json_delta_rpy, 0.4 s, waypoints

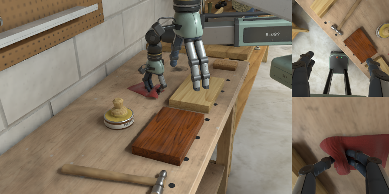R 561 -493 16, 1 -3 -100, 39 -92 3, 23, tips 0 -18 142, 12 22 145, -12 22 144. L 659 -6 314, 0 0 -100, 0 -100 0, 126, tips 0 75 145, 12 -74 147, -12 -74 147. Camera 969 613 615, -28 -84 -47, -94 34 -5

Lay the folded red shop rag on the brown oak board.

{"right": {"position": {"x": 2.0, "y": -5.3, "z": -1.5}, "rotation": {"roll": -0.3, "pitch": -0.2, "yaw": 0.0}, "grip": 0.17, "thumb": {"thumb_x": 0.0, "thumb_y": -0.7, "thumb_z": 1.6}, "index": {"index_x": 0.0, "index_y": -2.4, "index_z": 0.6}, "middle": {"middle_x": 0.0, "middle_y": -2.4, "middle_z": 0.6}}, "left": {"position": {"x": 0.1, "y": 0.0, "z": 0.0}}}
